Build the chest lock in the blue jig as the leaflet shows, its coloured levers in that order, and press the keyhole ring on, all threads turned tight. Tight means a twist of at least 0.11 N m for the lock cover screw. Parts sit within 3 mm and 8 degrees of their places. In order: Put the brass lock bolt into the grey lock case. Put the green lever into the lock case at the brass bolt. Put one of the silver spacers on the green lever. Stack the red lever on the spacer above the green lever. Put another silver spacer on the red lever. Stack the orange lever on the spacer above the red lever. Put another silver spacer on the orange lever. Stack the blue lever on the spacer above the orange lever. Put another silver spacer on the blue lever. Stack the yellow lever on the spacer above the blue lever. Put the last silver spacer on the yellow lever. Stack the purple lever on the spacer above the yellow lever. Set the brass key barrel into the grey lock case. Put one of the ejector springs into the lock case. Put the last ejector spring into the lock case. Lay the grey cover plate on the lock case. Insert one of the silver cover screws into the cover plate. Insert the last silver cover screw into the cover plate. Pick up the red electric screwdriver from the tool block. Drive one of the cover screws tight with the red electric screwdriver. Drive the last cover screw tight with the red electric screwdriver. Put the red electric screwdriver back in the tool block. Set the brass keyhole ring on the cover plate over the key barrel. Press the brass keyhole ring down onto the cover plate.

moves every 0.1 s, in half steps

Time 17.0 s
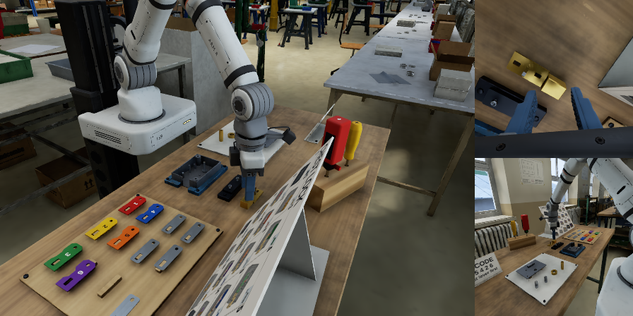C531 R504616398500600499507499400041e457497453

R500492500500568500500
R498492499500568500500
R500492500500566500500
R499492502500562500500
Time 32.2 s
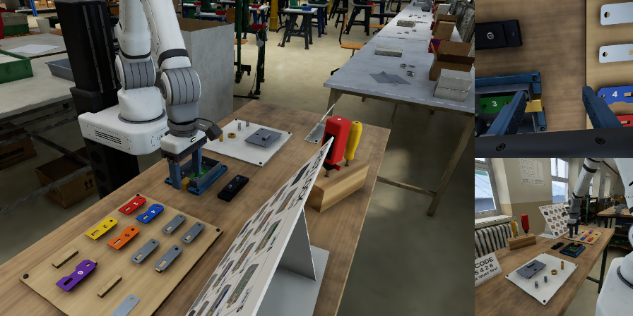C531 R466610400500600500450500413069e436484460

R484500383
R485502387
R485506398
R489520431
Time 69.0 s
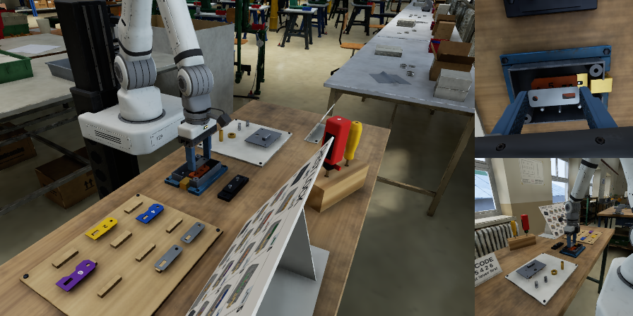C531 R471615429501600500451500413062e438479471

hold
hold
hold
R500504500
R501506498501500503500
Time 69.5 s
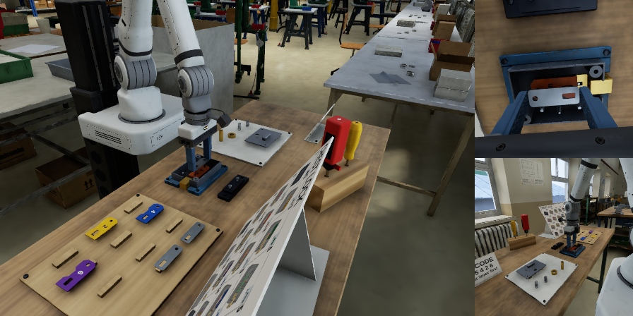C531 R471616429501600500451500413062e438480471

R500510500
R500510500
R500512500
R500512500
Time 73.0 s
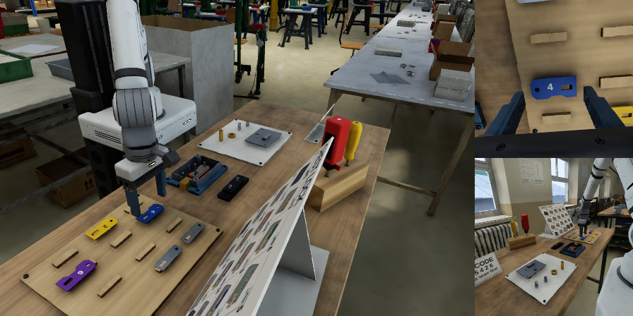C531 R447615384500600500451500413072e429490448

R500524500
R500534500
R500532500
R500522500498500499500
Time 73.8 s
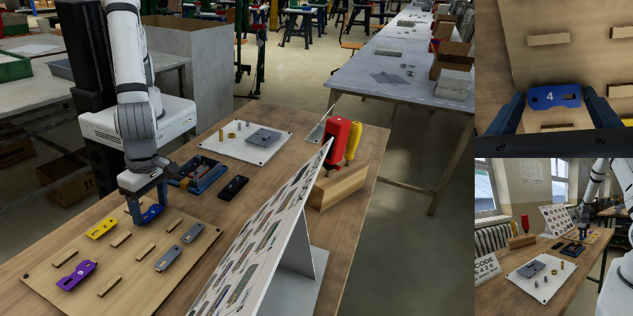C531 R447622384501600500451500413072e430493444

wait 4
R500498500500500500492
hold
hold
R500500500
hold
R500490500
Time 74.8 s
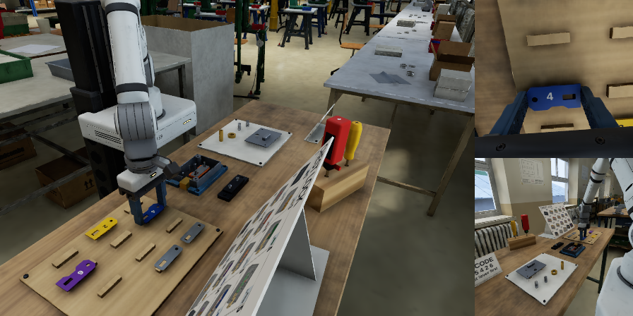C531 R447622384500600500451500413064e430493444

R501468503
R510450520
R525444552
R542456583
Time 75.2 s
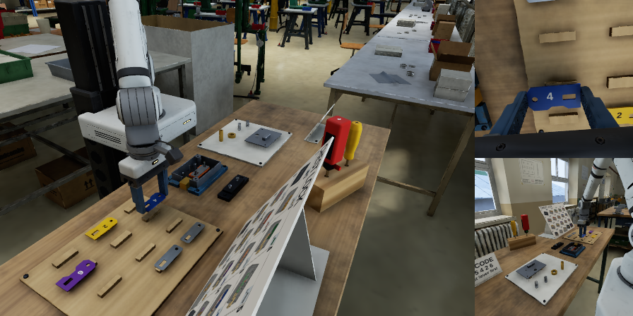C531 R450614388501600500450500413064e429488451

R551476606
R557494614
R558500616
R558502616
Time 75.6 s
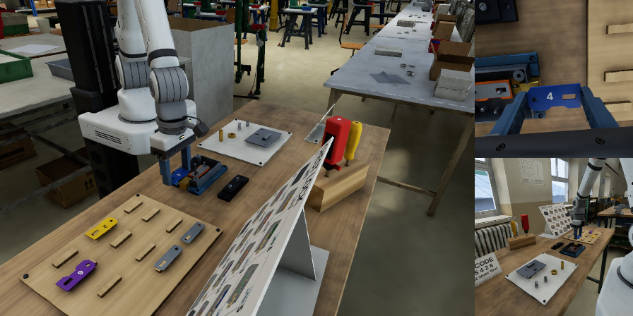C531 R461611410500600499450499413064e433481464

R555502613
R545512593
R531526559503500499500
R514530528
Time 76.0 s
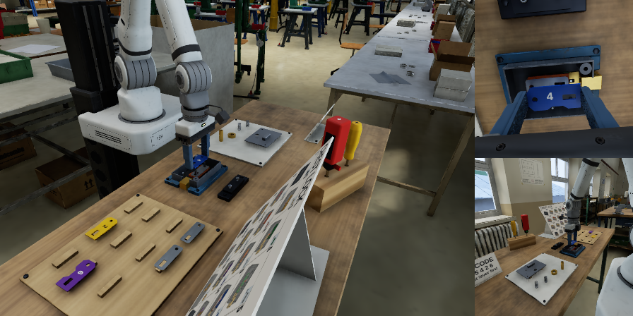C531 R471614428500600499451500413064e437479472

R506518508
hold
hold
hold
hold
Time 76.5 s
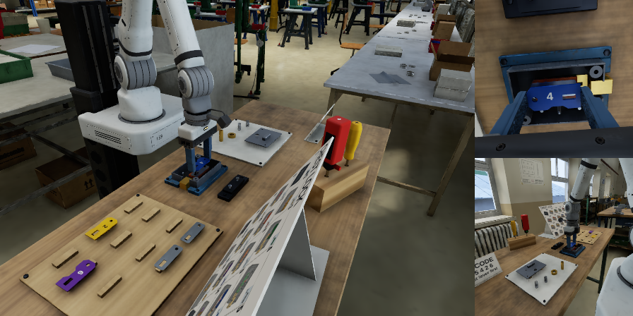C531 R471616429501600500450501413064e438480471

R500502500
R500506500
R500510500
R498512499
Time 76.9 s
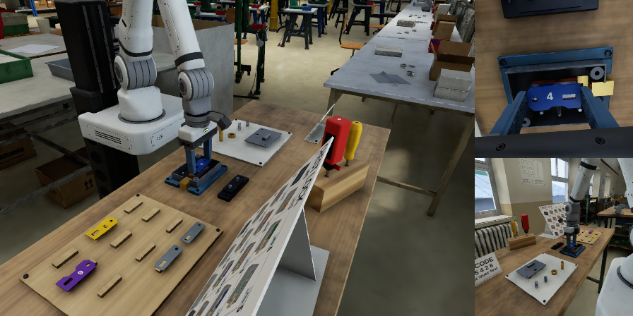C531 R471617429501600500450501413064e439480470

R498512499
R500512500
R500512500
R500512500
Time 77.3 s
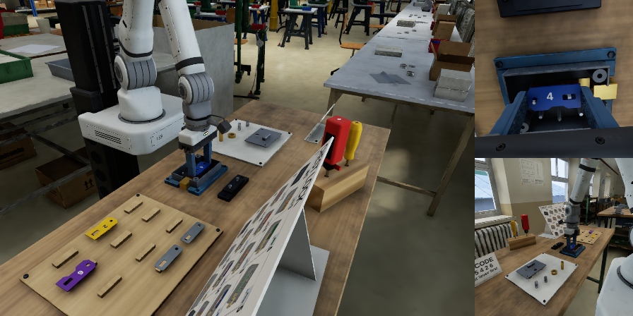C531 R471620429500600500450501413064e440481468

R500510500
R500508500
hold
hold
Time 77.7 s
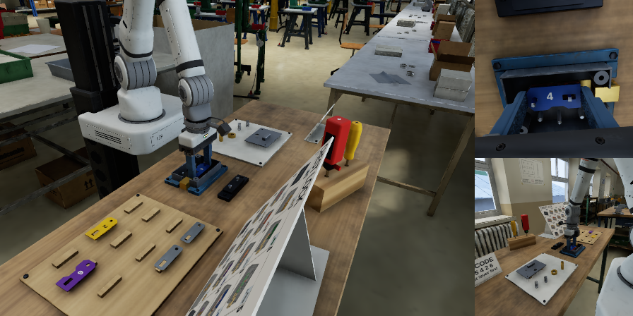C531 R471621429501600500450501413064e441482467

R500502500499500502510
R500502500499500502505
R500500500500500500500
hold
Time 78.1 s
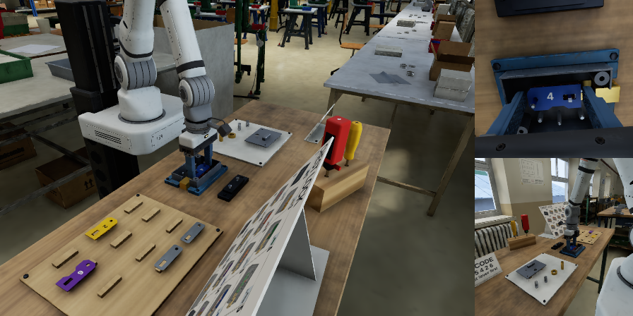C531 R471621429500600500450501413069e441482467

hold
hold
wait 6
R500478500
R499458496
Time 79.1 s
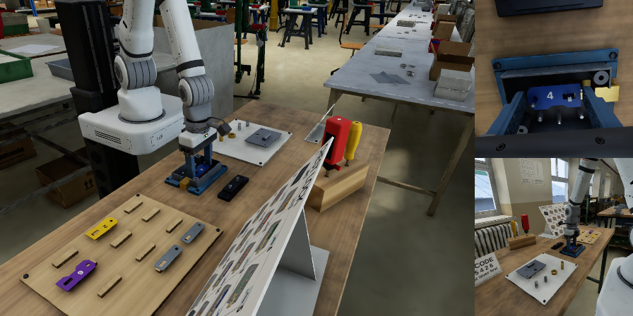C531 R471620429500600501450501413069e440482468

R501444479
R501450454
R507468414
R508488387
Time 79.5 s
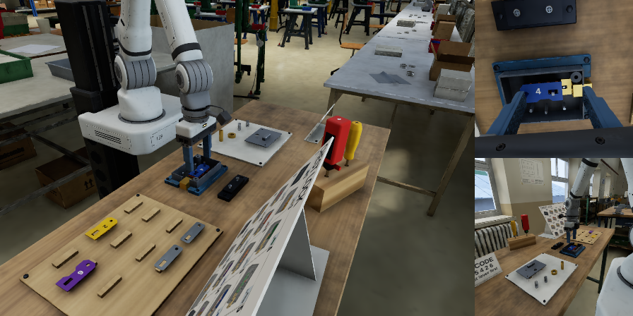C531 R472610420501600500450501413069e436480469

R509500370
R508500368
R508498368
R507500370
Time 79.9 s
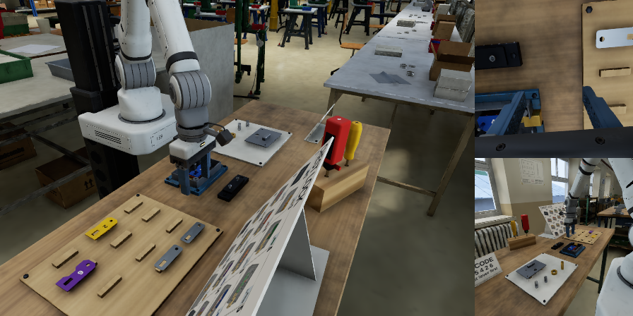C531 R473610394501600501450501413069e439488454

R509502372
R507506382
R505520415
R502532454
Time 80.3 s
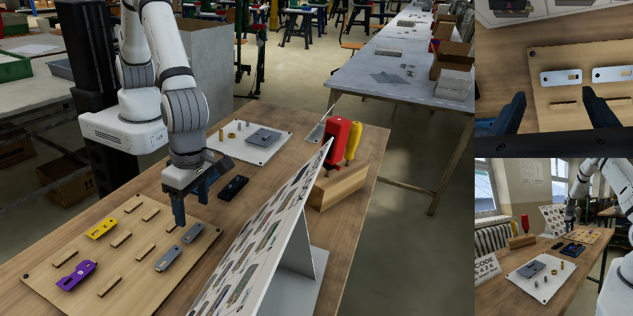C531 R473612371501600501450501413069e441499441

R503526484
R501510496
hold
hold
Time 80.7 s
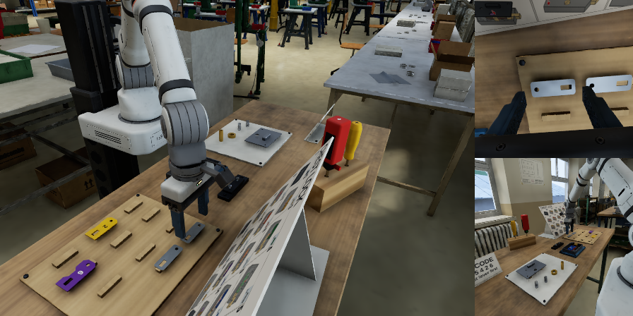C531 R473616369501600501450501413069e442501438

hold
hold
R502512501
R502524501498500499500
R501534503
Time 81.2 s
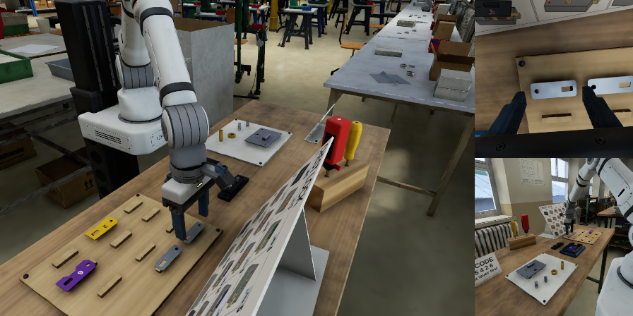C531 R474618370501600500450501413069e442502438

R500530500
R500520500
R500510500
hold
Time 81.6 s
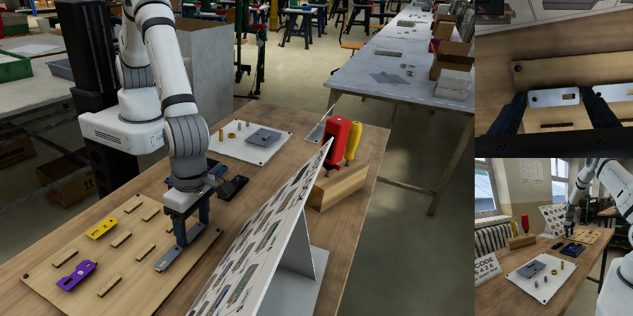C531 R474622370501600500450500413069e443504436

hold
hold
R500500500500500500488
hold
hold
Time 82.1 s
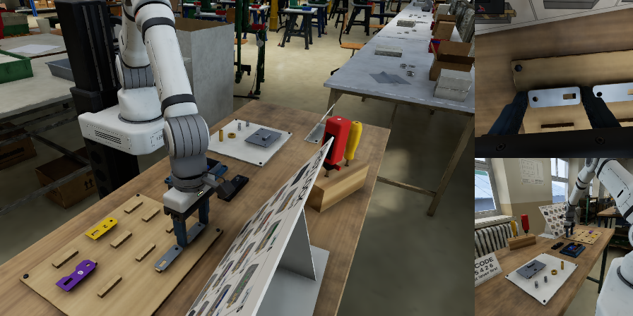C531 R474623370501600500450500413063e443504436

hold
hold
hold
R500498500500500500492
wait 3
R500482500
R497462508
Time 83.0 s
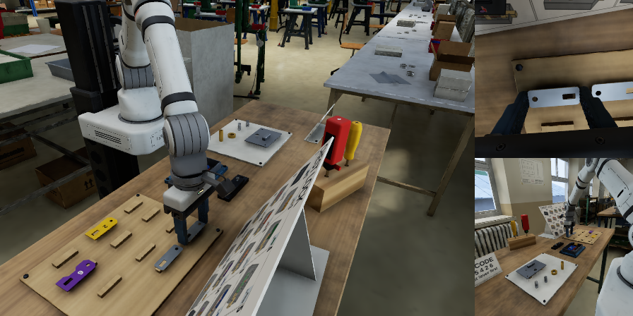C531 R474620370501600500450500413062e443504437

R497444535
R494444568
R493462599
R491484615
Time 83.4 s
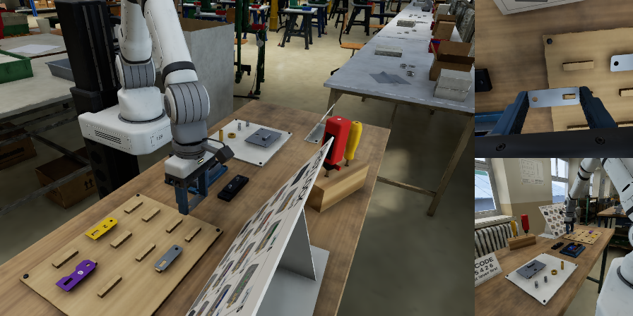C531 R473611384501600499450500413062e440493447

R493500624
R492500626
R492500626502500501500
R491500623
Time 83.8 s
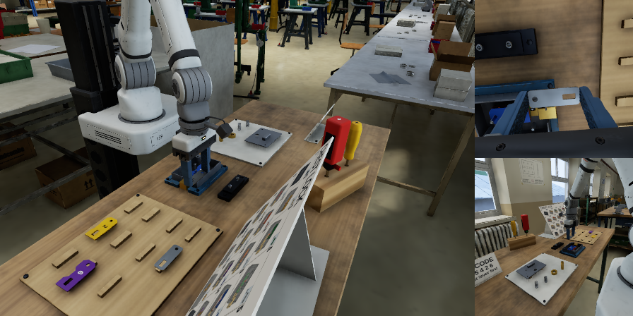C531 R472611409501600499450500413062e438484461

R492502620
R491506611
R493518578
R497530541
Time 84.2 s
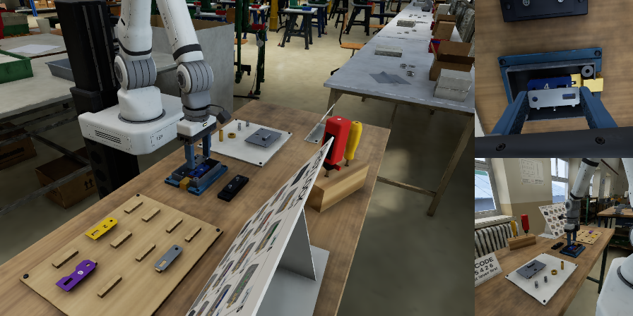C531 R471613428500600499450500413062e436479472

R499526515
hold
hold
hold
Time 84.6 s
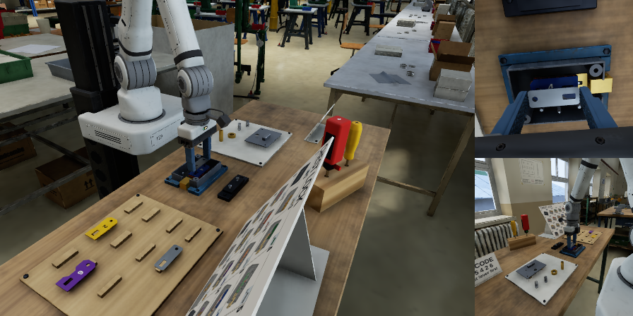C531 R471616429500600500450500413062e438480471

hold
hold
R500500500
R503502499
R503506499502500501500
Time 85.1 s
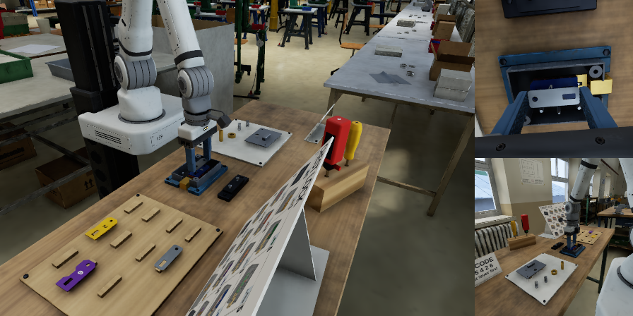C531 R471616429500600500450500413062e438480471

R501510498
R500512500
R500512500
R500512500
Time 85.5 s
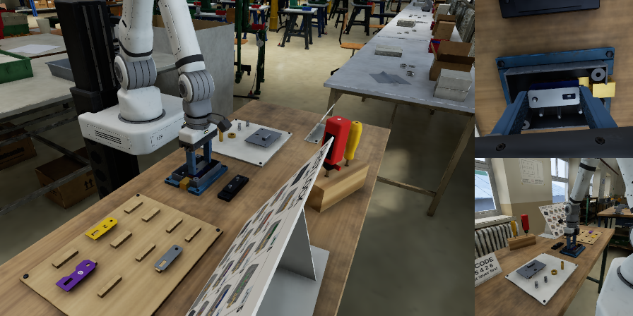C531 R471619429500600501450501413062e440481469

R500512500
R500508500
R500506500
hold
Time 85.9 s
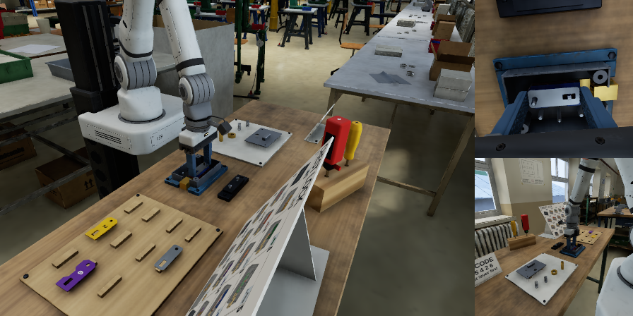C531 R471620429500600501450501413062e441482468

hold
R500500500500500500510
R500500500500500500505
hold
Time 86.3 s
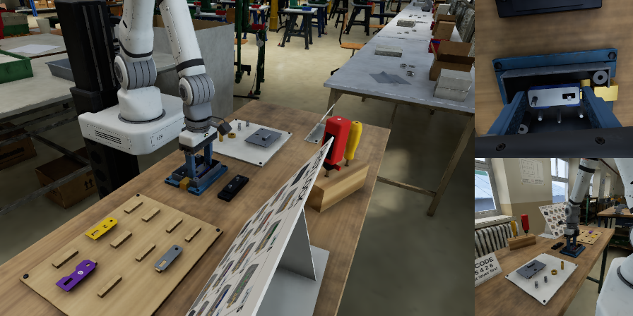C531 R471620429500600501450501413068e441482468

hold
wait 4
R499482502
R498464499
R486450485
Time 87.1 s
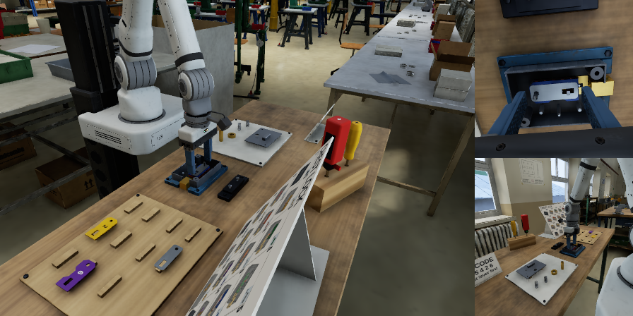C531 R471616429500600501450501413067e439480470

R471452465500500500505
R451468433
R431486410
R419498395
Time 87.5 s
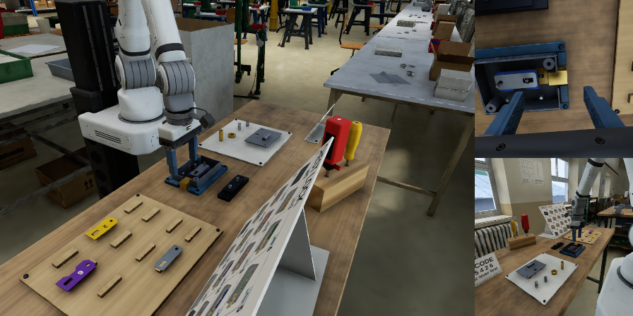C531 R460610415501600501450501413072e432479469

R415500394
R415500394497500501500
R416500392
R416500392
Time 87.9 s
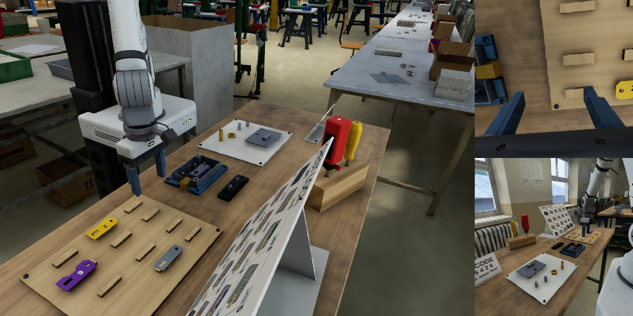C531 R443610394501600500450501413072e426483458

R418500393
R419502395
R425506403
R445522429
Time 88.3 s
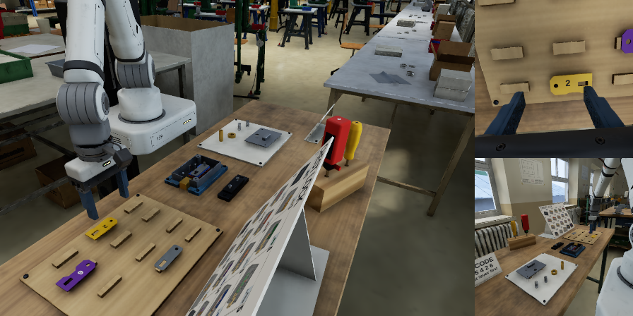C531 R426611375501600500450501413072e419489446

R469534460
R490528486
hold
hold
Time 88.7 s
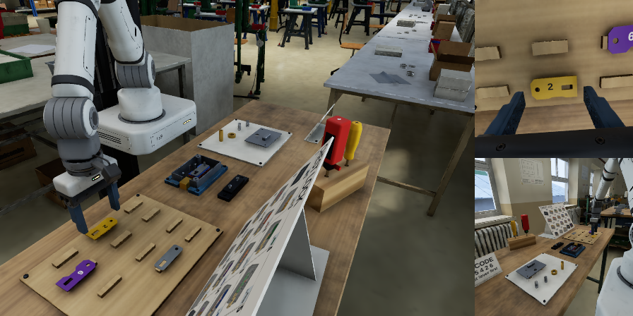C531 R424616372500600500450500413072e418493441

hold
hold
R500512500
R500524500
R501534498
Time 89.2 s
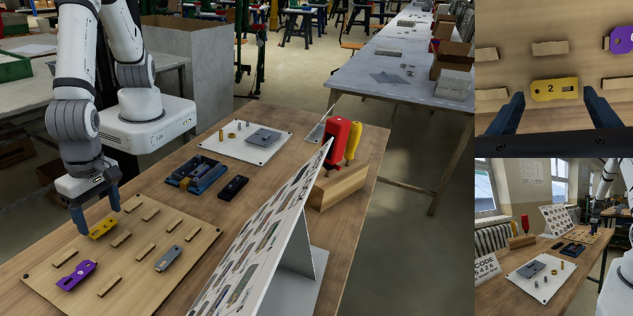C531 R424618372500600500450500413072e418494440

R501530498
R500520500
R499510502
hold
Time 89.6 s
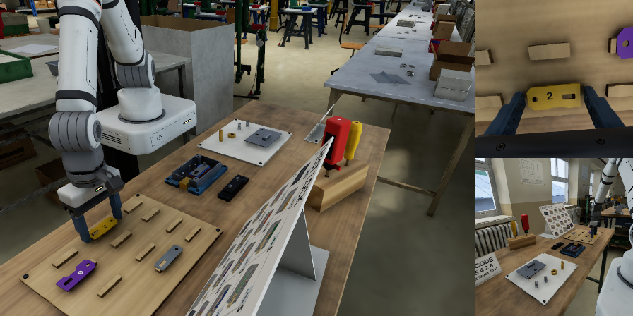C531 R424622372500600500450500413072e418496437

hold
R500500500501500498487
hold
hold
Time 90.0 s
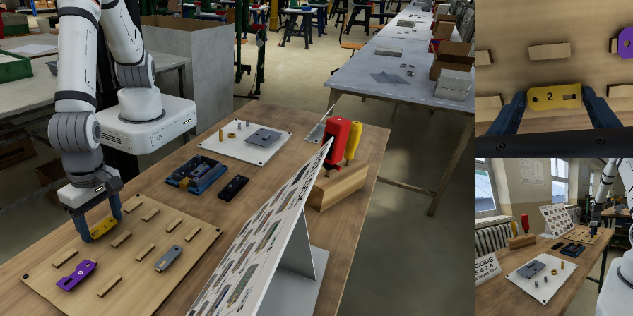C531 R424622372501600500450501413065e418496437

hold
hold
R500498500500500500492
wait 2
R500500500
hold
R500490500
R501470503
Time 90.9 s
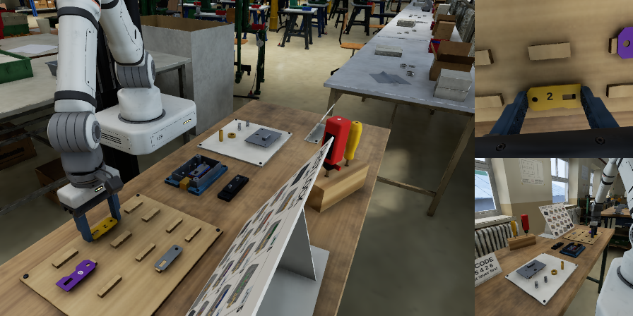C531 R424622372501600500450501413064e418496437

R513452517
R532442542
R555452571
R569474590
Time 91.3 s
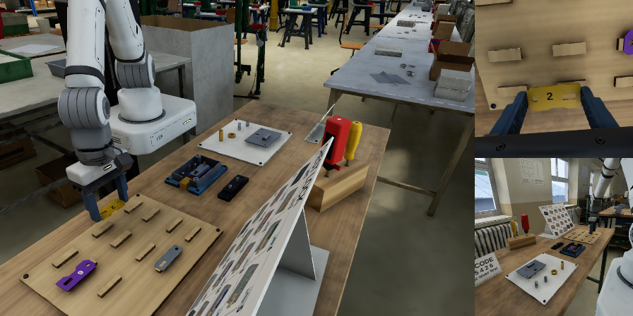C531 R430612379501600500450500413064e420489447

R577494599
R579502600
R579502600500500500500
R578500602
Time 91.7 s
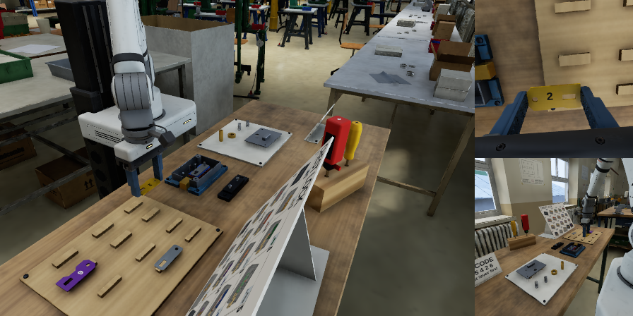C531 R446611398500600500450500413064e427483458

R578500602
R579500600
R577500599
R574502596
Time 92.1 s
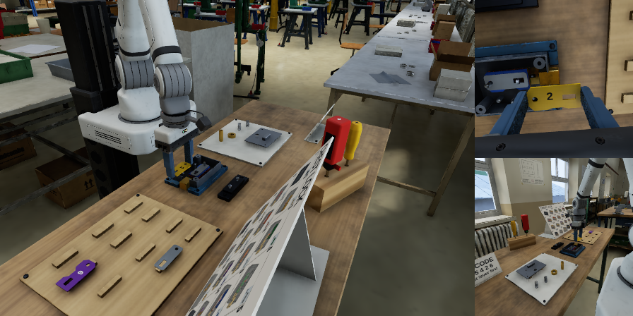C531 R462611418500600499450499413064e433479469

R560512579
R539526549
R520530521
hold
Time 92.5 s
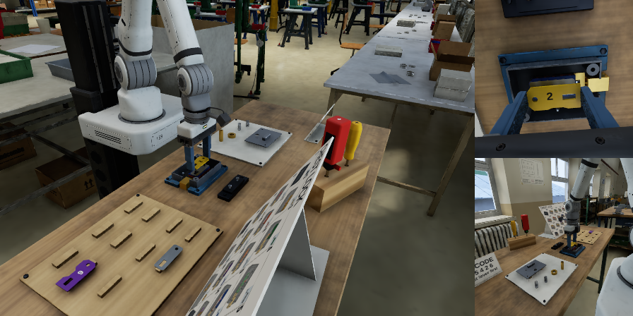C531 R471615429500600500450500413064e438479471

hold
hold
hold
hold
R500502500
